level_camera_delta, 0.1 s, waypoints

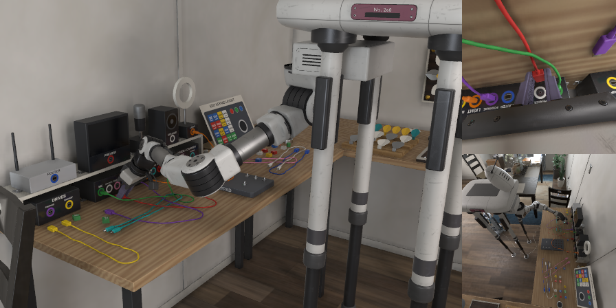R -360 638 1555, -51 82 26, -44 1 -90, 19. Base. Camera 665, 0 30 95, 100 -1 0

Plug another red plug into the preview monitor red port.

R522444496500501500481 B500500500
